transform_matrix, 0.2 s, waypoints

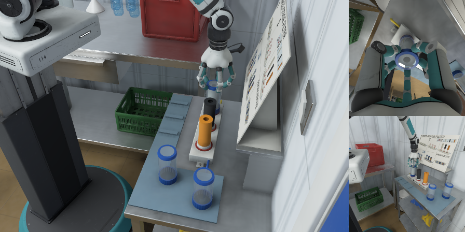R 569 325 159, 0 0 -100, 2 -100 0, 54, tips 0 -35 146, 32 -15 146, 26 24 146, -19 29 146, -33 -10 146. Base. Camera 920 -559 807, -39 66 -65, 86 50 -1
matrix: 1.000 0.017 0.001 0.569 0.017 -1.000 -0.002 0.325 0.001 0.002 -1.000 0.159; gripper: 0.054; thumb: 0.000 -0.035 0.146; index: 0.032 -0.015 0.146; middle: 0.026 0.024 0.146; ring: -0.019 0.029 0.146; little: -0.033 -0.010 0.146
base: 0.000 0.000 0.000

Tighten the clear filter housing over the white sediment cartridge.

matrix: 0.915 0.377 0.143 0.570 0.368 -0.926 0.086 0.320 0.165 -0.026 -0.986 0.195; gripper: 0.074; thumb: 0.000 -0.046 0.146; index: 0.043 -0.015 0.146; middle: 0.028 0.036 0.147; ring: -0.026 0.037 0.146; little: -0.044 -0.014 0.146
